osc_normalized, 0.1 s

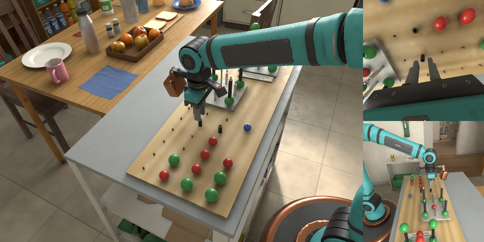R 594 -99 65, 0 0 -100, 0 100 0, 23. Camera 288 502 689, 39 -61 -69, -88 -47 -7

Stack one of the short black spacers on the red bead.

[-0.002, -0.003, -0.002, 0.000, 0.000, 0.000, 0.58]
